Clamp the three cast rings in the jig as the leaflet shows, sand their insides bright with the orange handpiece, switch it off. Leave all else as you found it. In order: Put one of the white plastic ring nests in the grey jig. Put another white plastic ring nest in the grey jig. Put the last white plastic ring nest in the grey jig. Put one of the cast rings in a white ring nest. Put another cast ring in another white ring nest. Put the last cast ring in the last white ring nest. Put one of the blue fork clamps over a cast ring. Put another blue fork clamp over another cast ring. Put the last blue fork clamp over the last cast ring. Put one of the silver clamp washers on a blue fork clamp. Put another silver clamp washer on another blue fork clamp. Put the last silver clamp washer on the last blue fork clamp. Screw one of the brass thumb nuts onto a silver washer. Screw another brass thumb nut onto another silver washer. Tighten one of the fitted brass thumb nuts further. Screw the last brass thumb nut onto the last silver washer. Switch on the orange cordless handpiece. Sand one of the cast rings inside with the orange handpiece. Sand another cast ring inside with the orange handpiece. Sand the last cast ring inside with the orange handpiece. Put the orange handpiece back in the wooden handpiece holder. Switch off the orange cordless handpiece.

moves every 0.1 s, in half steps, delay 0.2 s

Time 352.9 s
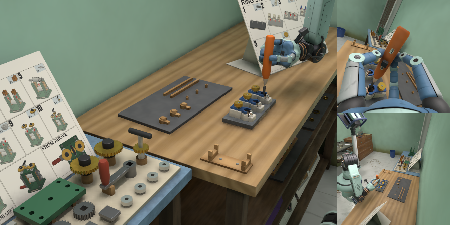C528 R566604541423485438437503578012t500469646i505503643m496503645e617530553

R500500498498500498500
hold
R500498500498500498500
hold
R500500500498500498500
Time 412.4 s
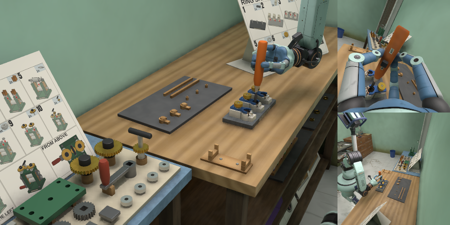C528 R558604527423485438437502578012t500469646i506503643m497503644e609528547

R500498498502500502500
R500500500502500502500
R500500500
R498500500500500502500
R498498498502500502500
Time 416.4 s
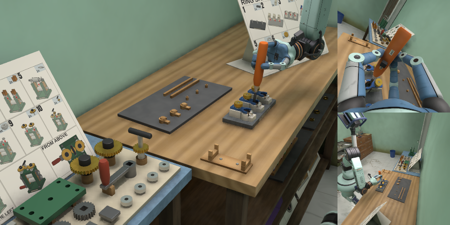C528 R558603526422497438438489578012t500469646i505503643m496503645e612521542

R498500500504500498500
R498500500504500498500
R500498500504500498500
R500498500504500498500
R500498500506502495500
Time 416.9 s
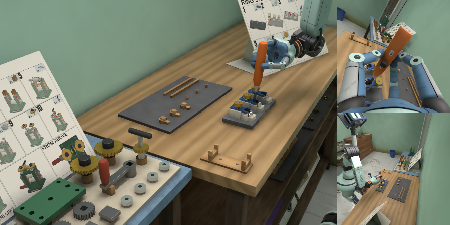C528 R558603526422501438438489578012t500469646i505503643m496503645e613519540

hold
R500500500504500498500
R498500500504500496500
R498498500504500496500
R500498500504500496500
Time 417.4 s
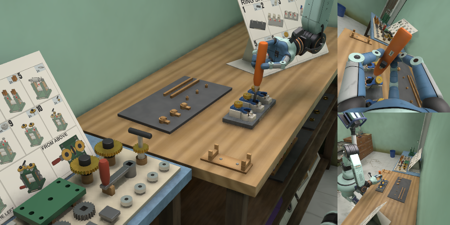C528 R558603526421506439438488578012t500469646i505503643m496503645e614516538

R500500500504500496500
hold
R500498500504500498500
R500498502504500496500
R500498502504500496500
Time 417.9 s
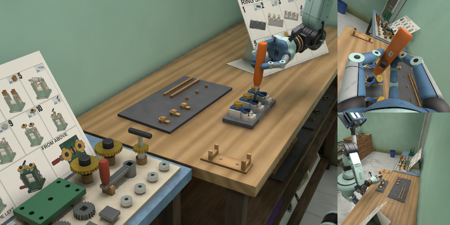C528 R558603526422511439438489578012t500469646i505503643m496503645e615514536

R500500500504502496500
R500500500502502496500
R498500500502500496500
hold
R500498500504500496500
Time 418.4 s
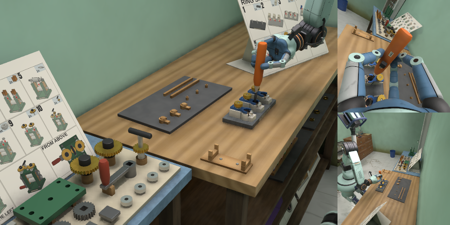C528 R558603526422515440438490578012t500469646i504503643m495503645e616512534

hold
R500500500502500496500
R500500502502500496500
R500498502502500496500
R500498500
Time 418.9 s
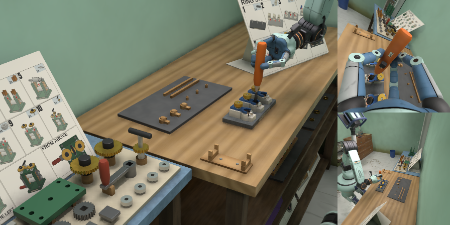C528 R557603526422519440438491578012t500469646i504503643m495503645e616511532

R500500500502500496500
hold
R500500500502500496500
hold
R500500500500500498500
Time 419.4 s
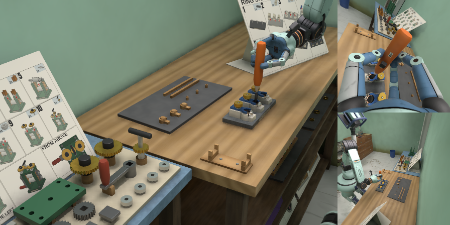C528 R557603526423521440437492578012t500469646i504503643m496503645e617510531

R500500502500500496500
hold
R500498500
R500498500502502496500
hold
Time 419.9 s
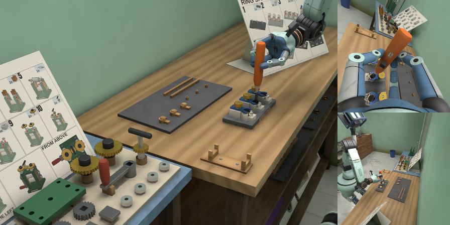C528 R557603526424523440437494578012t500469646i505503643m496503645e617509530

R500500500500500496500
hold
R500500502500500498500
hold
hold
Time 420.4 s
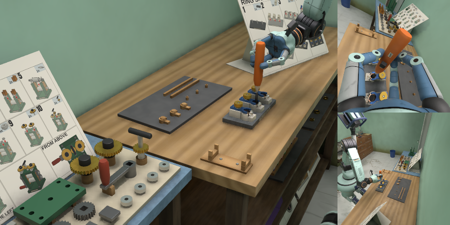C528 R557603526424525440438496578012t500469646i505503643m496503645e617508529

hold
hold
hold
R500500500500500498500
hold
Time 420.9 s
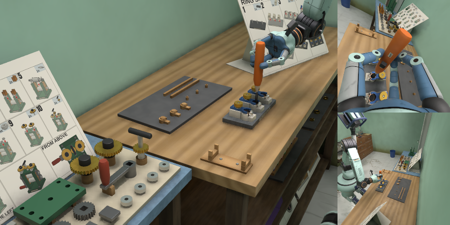C528 R557603526424525440438496578012t500469646i505503643m496503645e617508529

R500500500500500496500
hold
R502500500500500498500
R502500500500500498500
hold
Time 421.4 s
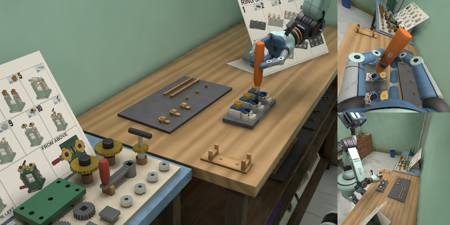C528 R557604526424526440438498578012t500469646i505503643m496503645e617508529

R500500502500500498500
R500500502498500496500
hold
hold
R500500500500500498500
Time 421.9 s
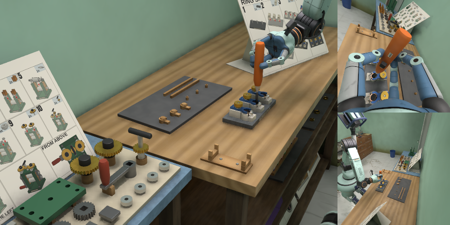C528 R557604526424527440438500578012t500469646i505503643m496503645e617508529

hold
R502498500500500498500
R502498500498500498500
hold
R500500502498500496500
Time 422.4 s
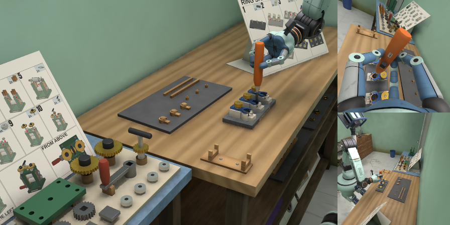C528 R557604526425527440438501578012t500469646i505503643m496503645e617508529

hold
hold
hold
R502500500498500498500
hold
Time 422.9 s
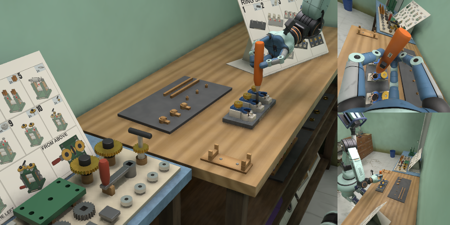C528 R557604526425527440438503578012t500469646i505503643m496503645e617508529

hold
R500500500498500498500
hold
R500500502498502498500
hold
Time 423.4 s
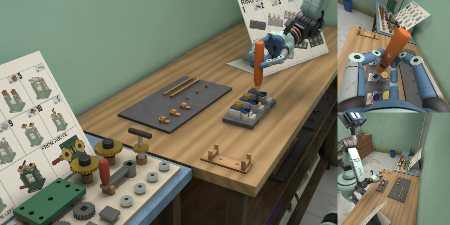C528 R557604526425526439438504578012t500469646i505503643m496503645e617508529

R502500500498500498500
hold
R500500500498500498500
hold
hold
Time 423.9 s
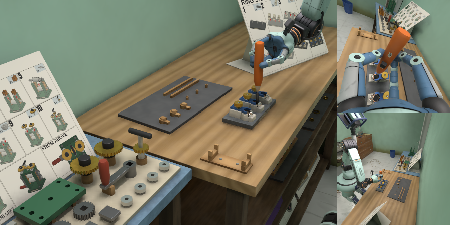C528 R557604526425526439438506579012t500469646i505503643m496503645e617509530

R502500500498500498500
hold
R500500502498500500500
R500500502498500500500
R502500500498500498500
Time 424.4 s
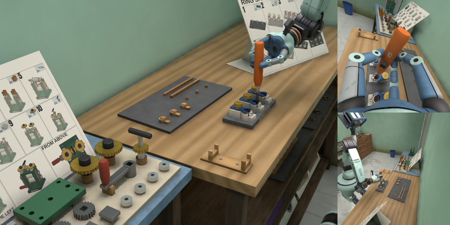C528 R557604526425525439439507579012t500469646i505503643m496503645e617509530

R502500500498500498500
hold
R500500500498500498500
R500500500496500498500
hold
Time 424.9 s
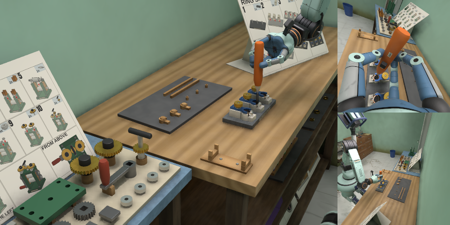C528 R557604526425524439439508579012t500469646i505503643m496503645e616510531

R502500500498500500500
R502500500498500500500
hold
R500500500498500498500
R500500500496500500500
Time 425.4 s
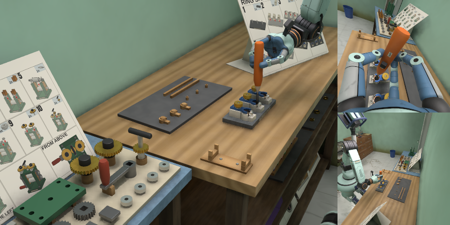C528 R557604526425522438439510578012t500469646i505503643m496504645e616511532

hold
hold
hold
hold
hold
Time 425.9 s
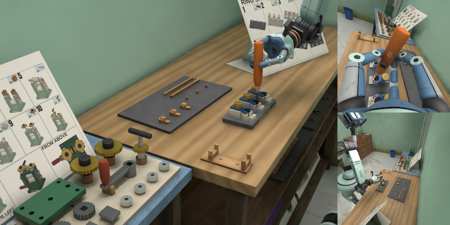C528 R557604527424520438439510578012t500469646i505503643m496504645e616511533

R502500500498500498500
hold
R502500500498500500500
R502500500496500500500
hold
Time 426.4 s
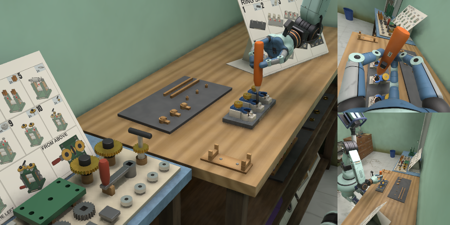C528 R557604527424520438439511578012t500469646i506503643m497504645e616511533

hold
R500500500496502500500
hold
R500500502496500500500
hold
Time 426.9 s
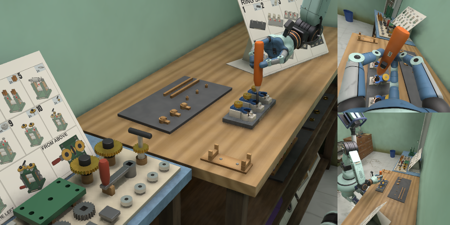C528 R557604527424518438439512578012t500470646i506503643m497504645e615512534

R502500500496500500500
hold
R502500500496500500500
R500500500496500500500
R500500500496500500500
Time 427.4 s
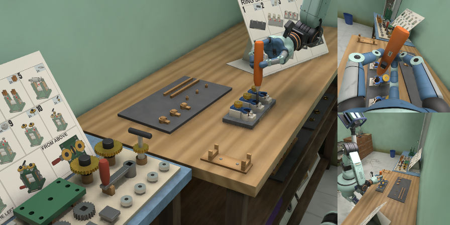C528 R557604527424515437439513578012t500470646i506503643m497504645e615514535

R502500500496500500500
R502500500496500502500
hold
R500500500496500502500
hold
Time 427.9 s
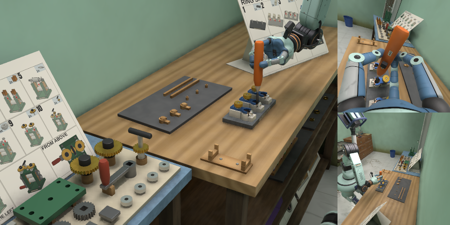C528 R557604527423512437438514578012t500470646i506503643m497504644e614515537

R502500500496500500500
R502500500496500502500
R502500500494502503500
R502500500496502504500
R502500498501500510500
